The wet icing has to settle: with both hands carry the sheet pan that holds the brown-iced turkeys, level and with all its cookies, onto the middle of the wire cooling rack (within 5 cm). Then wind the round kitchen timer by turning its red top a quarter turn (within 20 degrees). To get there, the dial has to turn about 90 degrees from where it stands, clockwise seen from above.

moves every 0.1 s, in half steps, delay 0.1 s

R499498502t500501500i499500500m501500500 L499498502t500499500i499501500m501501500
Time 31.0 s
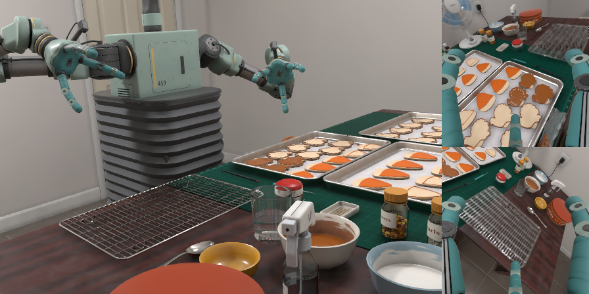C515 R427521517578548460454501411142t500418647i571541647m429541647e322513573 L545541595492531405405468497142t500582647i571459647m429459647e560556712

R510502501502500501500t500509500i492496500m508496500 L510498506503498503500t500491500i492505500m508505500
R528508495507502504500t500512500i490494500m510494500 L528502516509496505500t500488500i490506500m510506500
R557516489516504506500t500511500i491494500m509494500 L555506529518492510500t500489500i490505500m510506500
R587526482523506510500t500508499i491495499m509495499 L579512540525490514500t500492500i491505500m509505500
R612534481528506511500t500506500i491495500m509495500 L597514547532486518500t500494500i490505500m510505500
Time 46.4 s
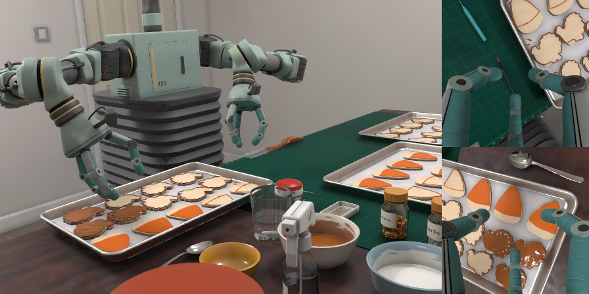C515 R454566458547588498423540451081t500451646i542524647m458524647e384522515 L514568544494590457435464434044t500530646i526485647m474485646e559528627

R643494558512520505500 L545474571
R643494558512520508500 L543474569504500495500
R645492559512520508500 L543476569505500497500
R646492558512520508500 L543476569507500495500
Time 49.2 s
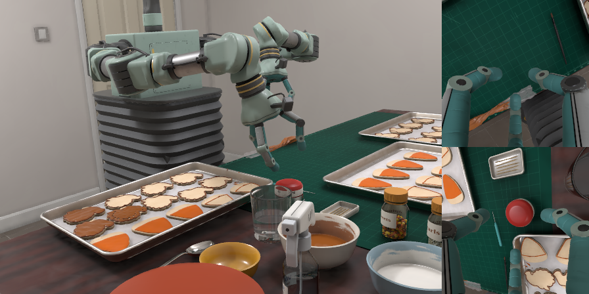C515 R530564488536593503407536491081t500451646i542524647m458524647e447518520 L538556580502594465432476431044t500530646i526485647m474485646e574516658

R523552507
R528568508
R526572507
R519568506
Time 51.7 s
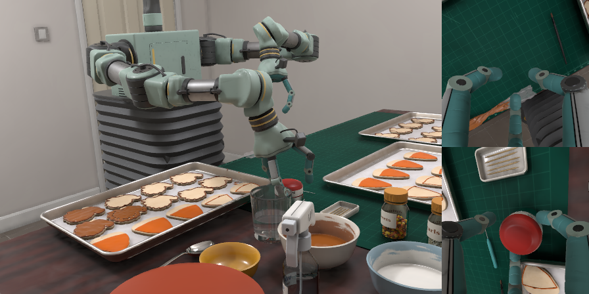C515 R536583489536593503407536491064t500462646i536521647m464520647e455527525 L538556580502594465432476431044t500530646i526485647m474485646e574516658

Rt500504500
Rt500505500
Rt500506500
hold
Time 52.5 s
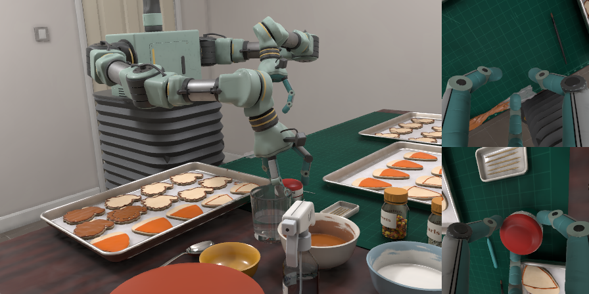C515 R536583489536593503407536491058t500473647i537521647m464521647e455527525 L538556580502594465432476431044t500530646i526485647m474485646e574516658

Rt500513494i480489494m519489494
Ri482490495
hold
hold
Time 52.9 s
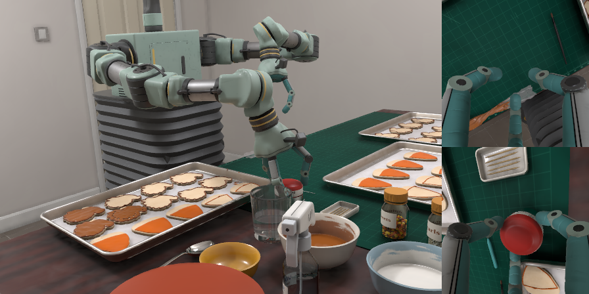C515 R536583489536593503407536491055t500473646i535520646m465520646e455527525 L538556580502594465432476431044t500530646i526485647m474485646e574516658

R495502503t500515494i478488493m522488493
R495510503t500516493i477487492m523488492
R495516503
R495520503
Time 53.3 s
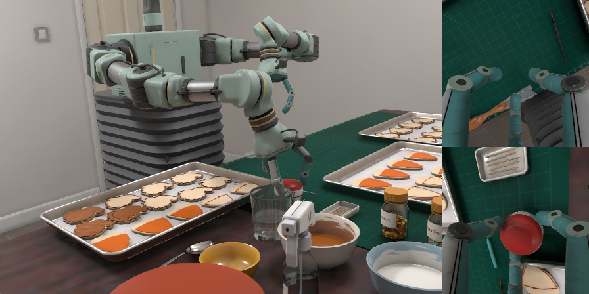C515 R536583489536593503407536491054t500473646i535519646m466519646e455527525 L538556580502594465432476431044t500530646i526485647m474485646e574516658

R496524502
R497524503502502501500i477489493m522489493
R497524503502508501500
R497524503502516501500
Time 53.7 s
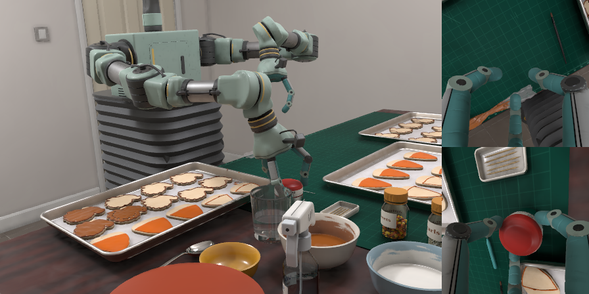C515 R536583489536593503407537492054t500472646i535518646m466518645e455527525 L538556581502594465432476431044t500530646i526485647m474485646e574516658

R496524502502528501500
R496524502502538501500
R496524502502546501500e487526497
R496524502502552501500e490528499
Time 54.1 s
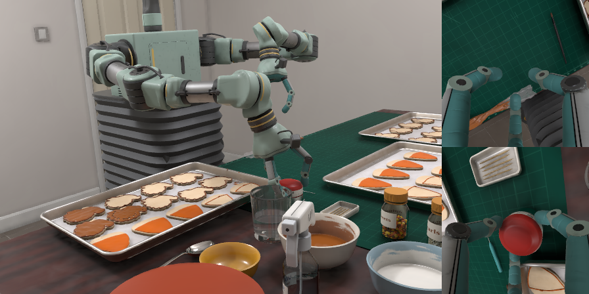C515 R536583488537593497407537507054t500472646i535518646m466518645e453529524 L538556581502594465432476431044t500530646i526485647m474485646e574516658

R496522502502556501500e493528502 Le498510499
R494522500502558501500
R494522500500558503500
R494522500500558503500
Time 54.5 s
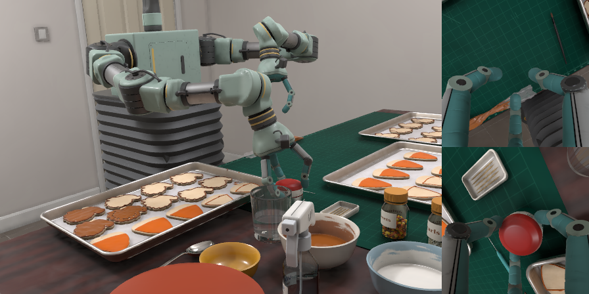C515 R536583488535593487413537532054t500472646i536517646m466518645e451531523 L538556581502594465432476431044t500530646i526485647m474485646e574517658

R494522500502558501500
R494522500502558501500
R494522500502558501500
R494522500502558501500
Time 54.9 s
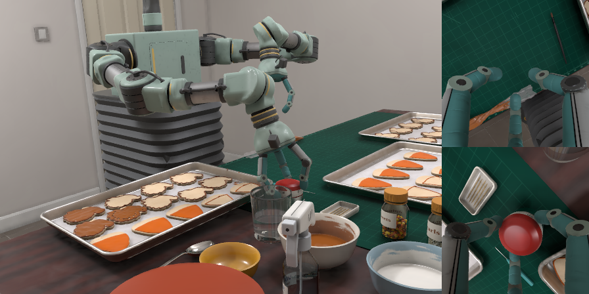C515 R536583488530593478426537556055t500472646i536517646m466518645e452531524 L538556581502594465432476431044t500530646i526485647m474485646e574517658

R494522500503558503500e525498517
R494522500503558503500e531488516
R492522501503558503500e534484516
R492522501502558501500e535488517
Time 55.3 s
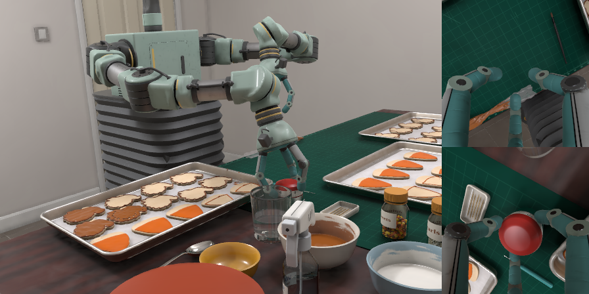C515 R536583487522593471445537575055t500472646i536517646m466518645e455528525 L538556581502594465432476431044t500530646i526485647m474485646e574517658

R492522501502558501500e537488521
R492522501502558501500e542490525
R492522501502558501500
R492522501502558501500
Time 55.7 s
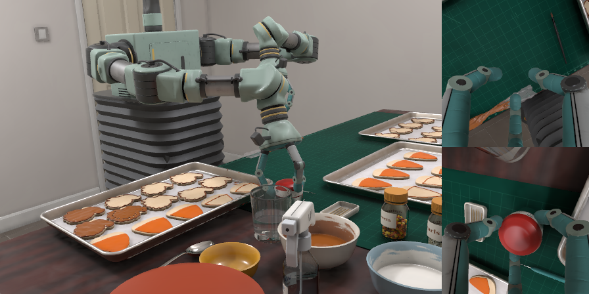C515 R535583487513593466468537587055t500472646i535517645m466518645e460525527 L538556581502594465432476431044t500530646i526485647m474485646e574517658

R490522502502556501500
R490522502502552501500e552502537
R490522502503544503500e545502539
R490520502503534503500
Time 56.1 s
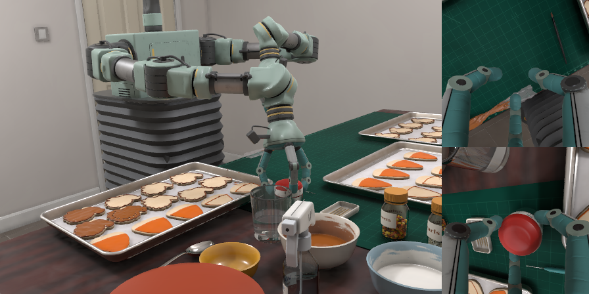C515 R535583487504593463492537593055t500472646i535517645m466518645e466523532 L538556581502594465432476431044t500530646i526485647m474485646e574517658

R490514502
R490506502502512501500
R490500502
R492494503
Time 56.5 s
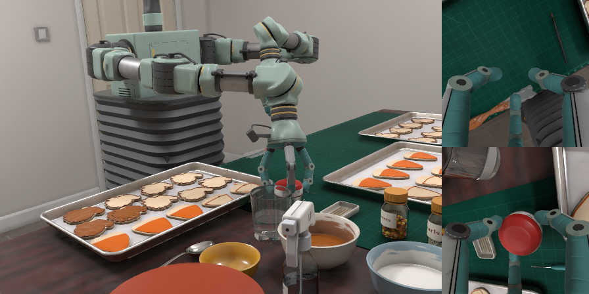C515 R535583487500593464500536593055t500472646i535518645m466518645e469522534 L538556581502594465432476431044t500530646i526485647m474485646e574517658

R492494503
hold
R495494503i478488493m523489493
hold
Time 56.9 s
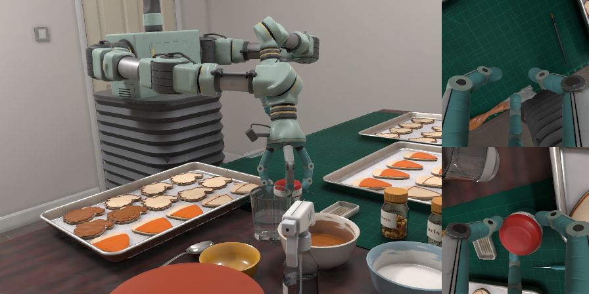C515 R534583487499593464501536593054t500473646i535519646m465518646e468522533 L538556580502594465432476431044t500530646i526485647m474485646e574517658

hold
hold
hold
Ri477486492m523488492
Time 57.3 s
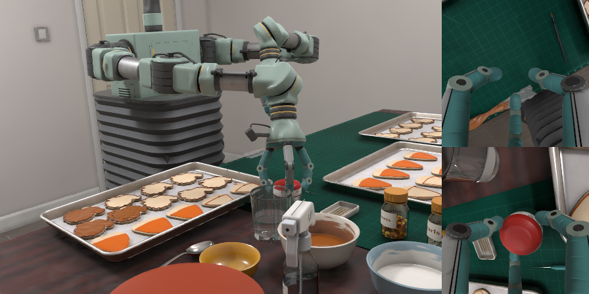C515 R534583487499593464501536593054t500473646i535519646m466519646e468522533 L538556580502594465432476431044t500530646i526485647m474485646e574517658

hold
hold
hold
Rt500508497i488493497m512494497
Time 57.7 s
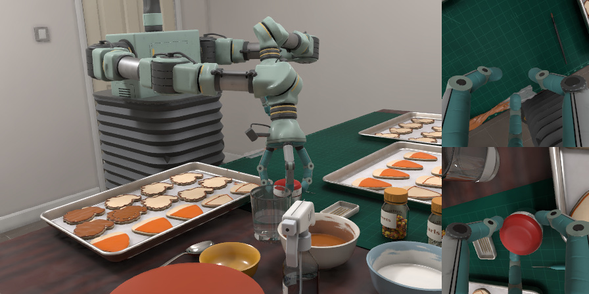C515 R534583487499593464501536593054t500473646i535519646m466519646e468522533 L538556580502594465432476431044t500530646i526485647m474485646e574517658

Rt500499500i499500500m500499500
Rt500498500i501501500m499501500
R497496503t500498500i502501500m498501500
Rt500497500i503502500m497502500
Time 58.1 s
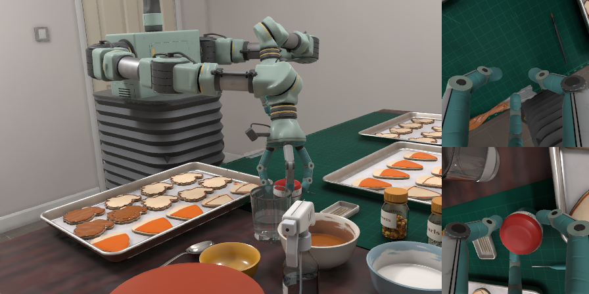C515 R534583487499593464501536593059t500470646i537520646m464520646e468522533 L538556580502594465432476431044t500530646i526485647m474485646e574517658

R497496503t500488500i506504500m493504500
Rt500482500i510507500m491506500
Rt500485500i507505500m494504500
Ri502502500m499501500
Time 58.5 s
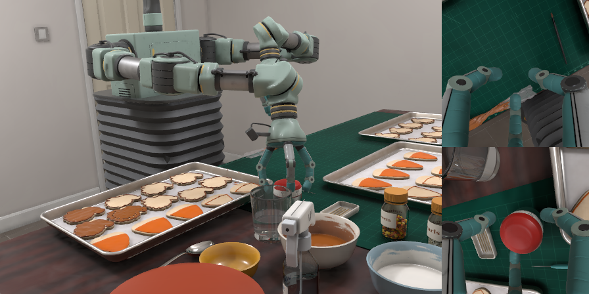C515 R534583487500593464501536593081t500455646i544524646m456525646e468522534 L538556580502594465432476431044t500530646i526485647m474485646e574517658

Ri501502500
R496488505
R496472507t500499500i501503500
R495446512
R491418516i500501500
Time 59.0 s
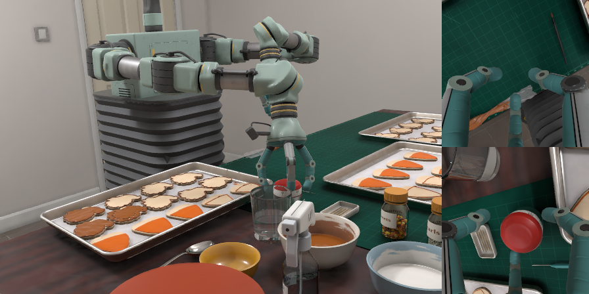C515 R534581487499593464501536593083t500452646i544526646m457524646e468520533 L538556580502594465432476431044t500530646i526485647m474485646e574517658

R479398527i498498500
R461382543
R439382555
R420390565
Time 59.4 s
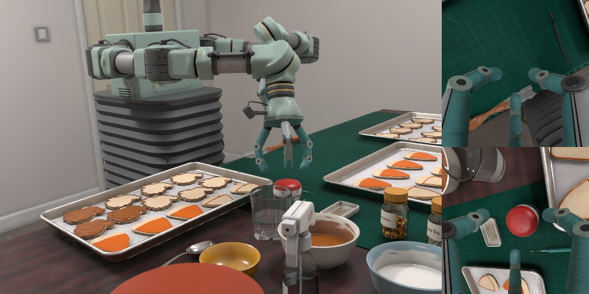C515 R532567491500593464501536593082t500452646i543525646m457524646e461510528 L538556580502594465432476431044t500530646i526485647m474485646e574517658

R417406566
R425426556
R444448544
R465468525
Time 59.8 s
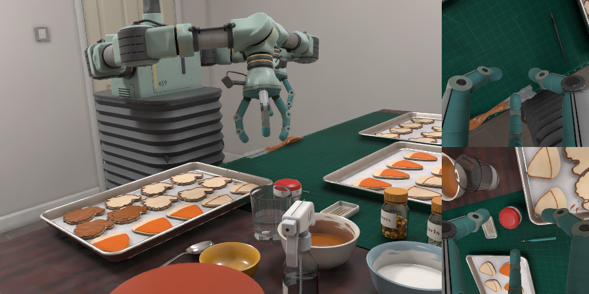C515 R520553500500593463501537593081t500452646i543524646m457524646e449500522 L538556580502594465432476431044t500530646i526485647m474485646e574517658

R483484514
hold
hold
hold
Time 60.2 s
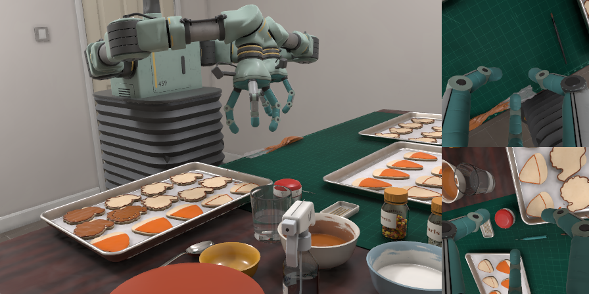C515 R518550502500593464501536593081t500452646i543524646m457524646e447499521 L538556580502594465432476431044t500530646i526485647m474485646e574517658

hold
hold
R497498500
R498498499
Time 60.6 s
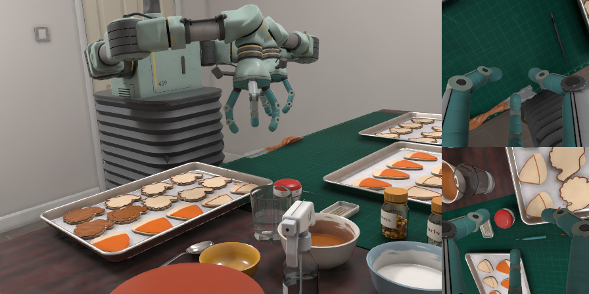C515 R517550502499593464501536593081t500452646i543524646m457524646e447499521 L538556580502594465432476431044t500530646i526485647m474485646e574517658

hold
hold
R499498502
hold
hold
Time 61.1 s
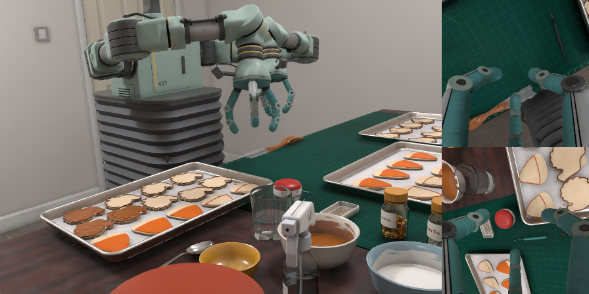C515 R517550502499593464501536593081t500452646i543524646m457524646e447499521 L538556580502594465432476431044t500530646i526485647m474485646e574517658

hold
hold
hold
hold
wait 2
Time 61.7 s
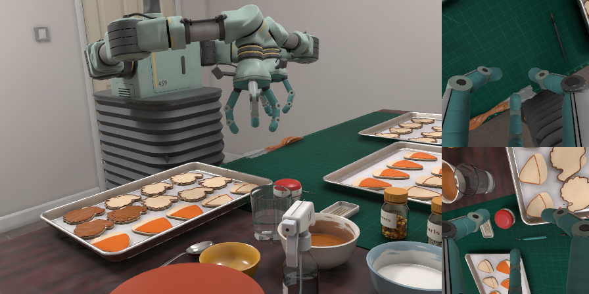C515 R518550502499593464501536593081t500452646i543524646m457524646e447499521 L538556580502594465432476431044t500530646i526485647m474485646e574517658

hold
hold
hold
hold
hold
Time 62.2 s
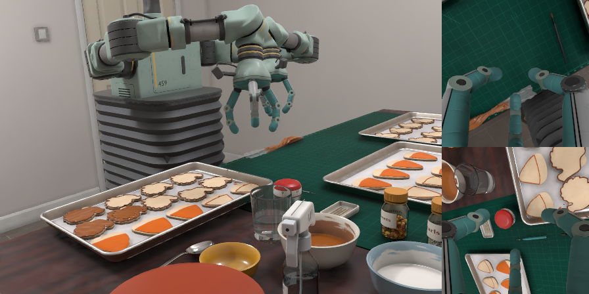C515 R518550502499593464501536593081t500452646i543524646m457524646e447499521 L538556580502594465432476431044t500530646i526485647m474485646e574517658

hold
hold
hold
hold
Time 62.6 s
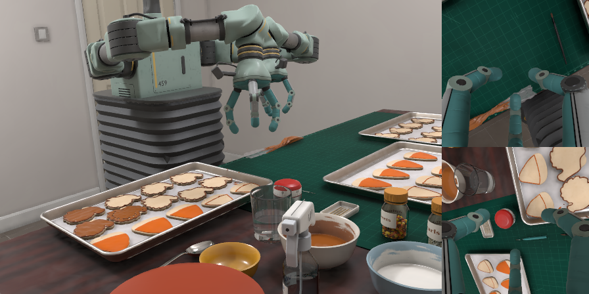C515 R518550502499593464501536593081t500452646i543524646m457524646e447499521 L538556580502594465432476431044t500530646i526485647m474485646e574517658

done
